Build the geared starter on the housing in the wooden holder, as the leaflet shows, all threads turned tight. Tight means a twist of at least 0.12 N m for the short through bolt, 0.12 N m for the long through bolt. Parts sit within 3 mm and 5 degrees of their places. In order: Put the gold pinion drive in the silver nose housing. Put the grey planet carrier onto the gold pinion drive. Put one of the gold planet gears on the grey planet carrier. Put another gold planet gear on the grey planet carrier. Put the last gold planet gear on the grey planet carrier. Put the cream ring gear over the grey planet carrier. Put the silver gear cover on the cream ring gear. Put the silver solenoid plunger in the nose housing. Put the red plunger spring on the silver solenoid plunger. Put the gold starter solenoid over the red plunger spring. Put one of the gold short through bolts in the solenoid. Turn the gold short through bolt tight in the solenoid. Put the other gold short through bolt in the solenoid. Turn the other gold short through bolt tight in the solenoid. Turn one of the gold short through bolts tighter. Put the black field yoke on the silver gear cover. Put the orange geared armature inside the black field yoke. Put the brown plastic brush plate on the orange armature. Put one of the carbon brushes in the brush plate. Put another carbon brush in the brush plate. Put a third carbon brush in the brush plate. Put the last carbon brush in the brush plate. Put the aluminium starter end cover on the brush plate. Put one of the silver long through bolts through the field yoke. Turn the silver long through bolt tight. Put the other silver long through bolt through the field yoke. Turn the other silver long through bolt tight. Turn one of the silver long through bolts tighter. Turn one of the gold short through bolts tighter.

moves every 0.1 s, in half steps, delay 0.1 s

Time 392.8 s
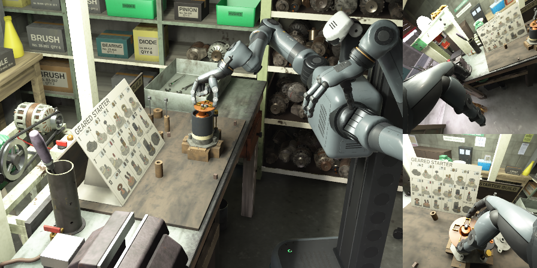C530 R503714669485587453408506540044t516500624i526574625m506545563r487542557e572678765 L584656545500600500600500508096t517513622i529394623m506393625r482393621e649685531

R490500503496498496500
R482498506491496495500
R487498507494496497500
hold
R500498500
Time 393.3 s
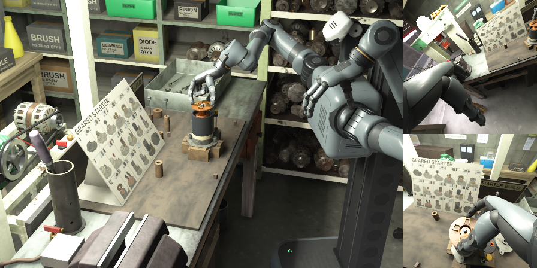C530 R500714670489585449408510537044t516500624i526574625m506545563r487542557e573678766 L584656545500600500600500508096t517513622i529394623m506393625r482393621e649685531

hold
hold
hold
R502518502500502504500
R502534502503502506500
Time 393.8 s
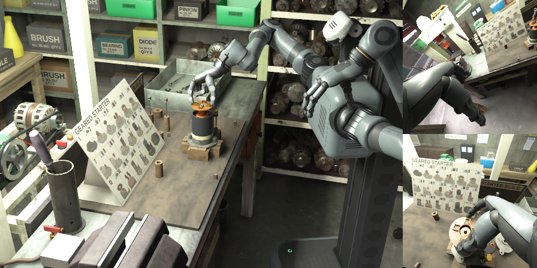C530 R500714670488585449408510537044t517500624i526574625m506545563r487542557e573678766 L584656545500600500600500508096t517513622i529394623m506393625r482393621e649685531

R502536500502502504500
R500526500
R500514502500500502500
hold
hold
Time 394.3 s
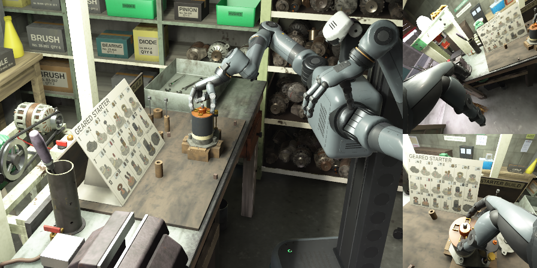C530 R500721670485585450408506538044t517500624i526574625m506545563r487542557e572681766 L584656545500600500600500508096t517513622i529394623m506393625r482393621e649685531

hold
R500500500
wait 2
Rt501506501i499494499
Rt500499500i500499500
Ri500501500
Rt500499500i500502500
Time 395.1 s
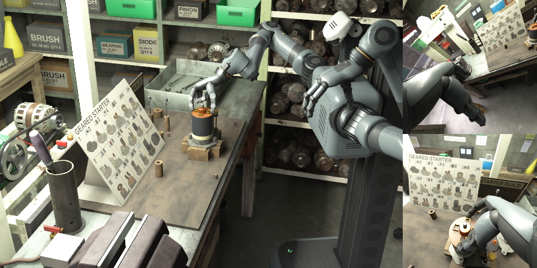C530 R501721670485585450408506538045t517499624i526574625m506545563r487542557e573681767 L584656545500600500600500508096t517513622i529394623m506393625r482393621e649685531

Rt500499500i500502500
hold
R500494500
R500482500
R500480500t500501500i500503500m500499503r500499503
R500488500t500502500i501509500m500500506r500499505
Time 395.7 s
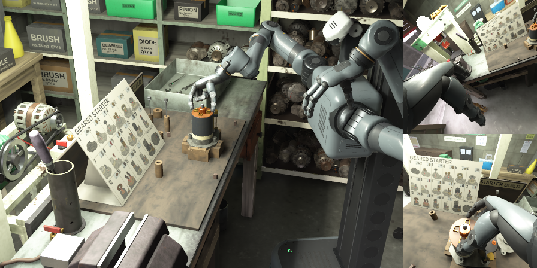C530 R501718670485585450408506538047t516498624i526577625m506545564r487542557e573680766 L584656545500600500600500508096t517513622i529394623m506393625r482393621e649685531

Rt500503500m500500506r500498506
Rt500504500m500500506r500499506
R500500500t500504500m500500505r500500505
Rt500505500m500499505
Rt500505500r500500502
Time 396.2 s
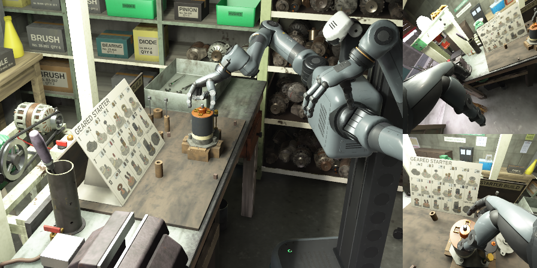C530 R501717670485585450408506538046t517502624i527585625m506544572r487540565e573680766 L584656545500600500600500508096t517513622i529394623m506393625r482393621e649685531

Rt500504500
R500488498t500503500i500496500
R502466496502498500500t500508500i499490500
R504456482506486499500t500510500i499489500e493478487
R508464455514470499500t500510500i499488500
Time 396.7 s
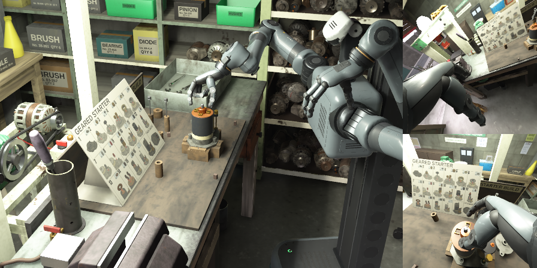C530 R501713670486586451407506537035t517510624i526579625m506543575r487540567e572679766 L584656545500600500600500508096t517513622i529394623m506393625r482393621e649685531

R514494432520456498500t500508500i499487500
R515530422524450500500t500508500i499493500
R515552422524448504500t500508500i499494499
R517562422525446506500t500510500
R521564420523446508500t500501500i499494499e449514447
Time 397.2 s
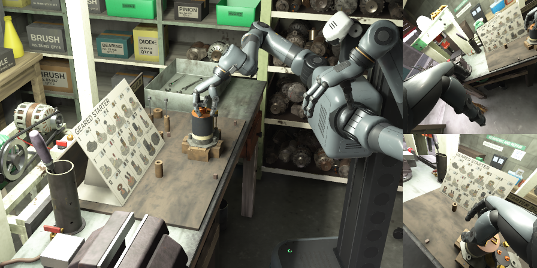C530 R506720650505595470400502490013t517525624i525564625m506543575r487540567e558680754 L584656545500600500600500508096t517513622i529394623m506393625r482393621e649685531

R521562420521448510500t500501500i500499500
R522562418521448512500t500501500i500501500
R523564420519448514500t500506499i500498499r500500499
R519568426517452514500t500502500i500501500r500500501
R518576436513458515500t500502500i500499500r500501500e469530443
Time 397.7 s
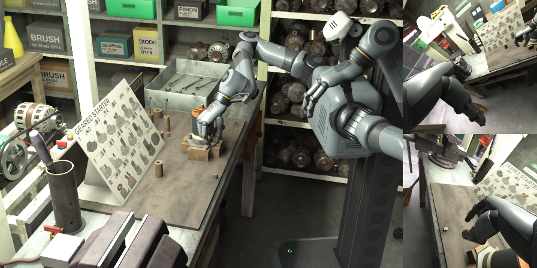C530 R511735631504599490414498449008t517528623i525562624m506543575r487540566e548684741 L584656545500600500600500508096t517513622i529394623m506393625r482393621e649685531

R514574453509468511500t501505499i500496499m500500499r500500499e478530460
R508562475505484508500t500501500i500501501m500501500r500500499e488528479
R503542494500494504500i500502501r500499500
R502518500m500500501r500500501
hold
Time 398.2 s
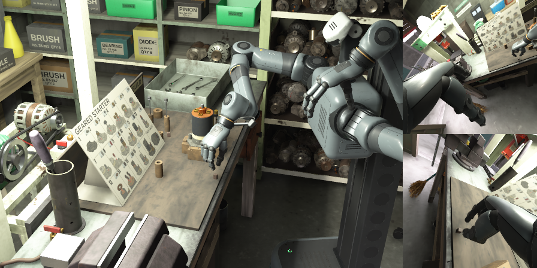C530 R513751622498600496426496433007t517530623i525563625m506544575r487540566e543691731 L584656545500600500600500508096t517513622i529394623m506393625r482393621e649685531

hold
hold
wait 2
R500514502
R500526502
R500532502
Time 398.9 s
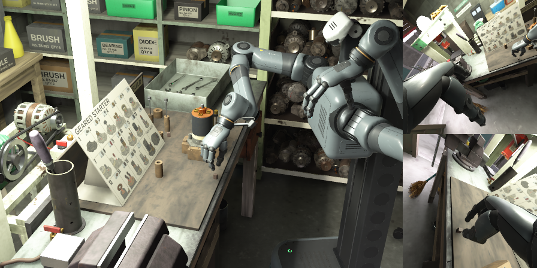C530 R513752623498600496426496433008t517529624i525563625m506544575r487540567e543692731 L584656545500600500600500508096t517513622i529394623m506393625r482393621e649685531

R498528500
R500526500
R500522500
hold
R500504500
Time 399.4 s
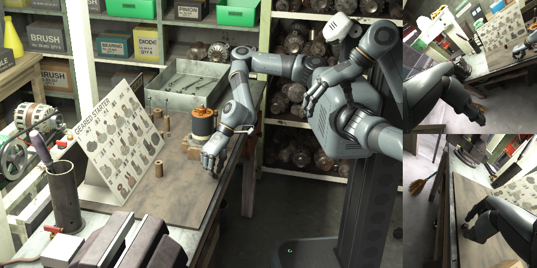C530 R513759623498600496426496433008t517529624i525563625m506544575r487540567e542697731 L584656545500600500600500508096t517513622i529394623m506393625r482393621e649685531

hold
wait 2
Rt500505500i500494500
hold
Rt500505500i499494500
Rt500504500i499494500
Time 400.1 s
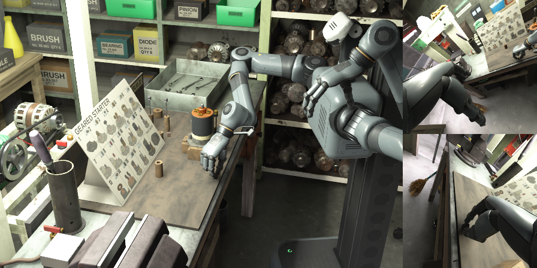C530 R513760623498600496426496433002t517533624i525558625m506544575r487540567e542697731 L584656545500600500600500508096t517513622i529394623m506393625r482393621e649685531

Rt500504500i499494500
Rt501502499i500496498m500500499
Rt501506497i499493496m500500497r500500498
Rt501511496i499490495r500500497
R500488502m500500497
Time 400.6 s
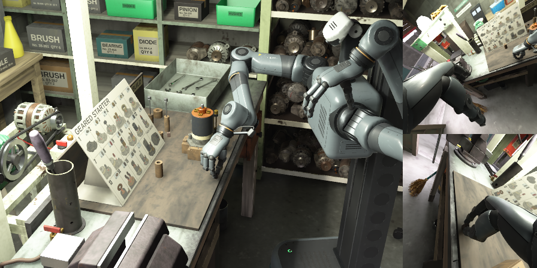C530 R513760623498600496426496433000t516534623i524555625m506544573r487540566e542697731 L584656545500600500600500508096t517513622i529394623m506393625r482393621e649685531

R500464502t502510497m500500497r500500497
R499434512m500500497r500500497e509454515
R496410526496498500500m500500497r500500497e519444534
R495400549492496503500e534446559
R491404571490496503500m500500497r500500497
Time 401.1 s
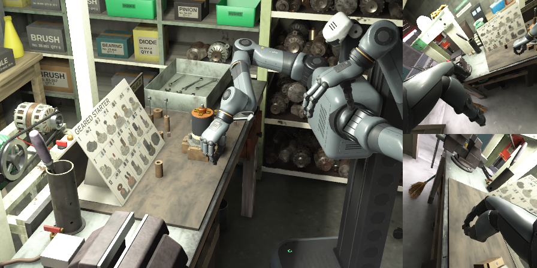C530 R512744627498600494427494432000t515536623i524556625m506544569r487540561e544689735 L584656545500600500600500508096t517513622i529394623m506393625r482393621e649685531

R488412587488494503500
R487418596486492505500
R487422598486492505500t503508498m500500497r500501498
R487422600486492503500
R489426595486492503500
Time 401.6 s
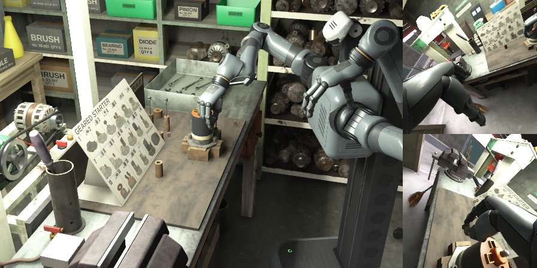C530 R509722650494598482431483429000t516536623i524556625m506544565r487541558e562680758 L584656545500600500600500508096t517513622i529394623m506393625r482393621e649685531

R488432589486494503500t503509497m500501499r500501499
R490456569490494503500
R494494541494496503500
R496516516
R496514504
